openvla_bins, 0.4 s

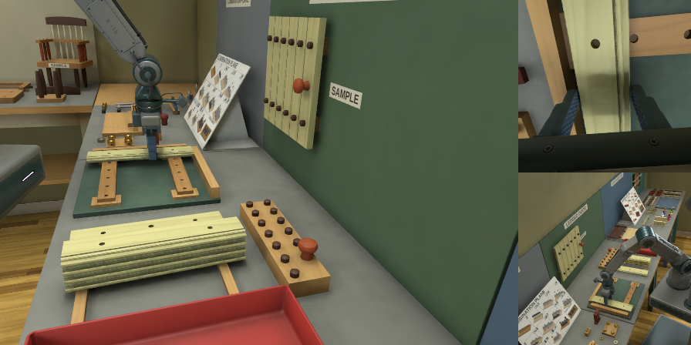R -302 -63 1044, -9 87 48, 31 48 -82, 60. Base. Camera 1212, 5 -92 -38

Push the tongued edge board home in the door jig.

111 127 120 152 126 135 140 128 128 128
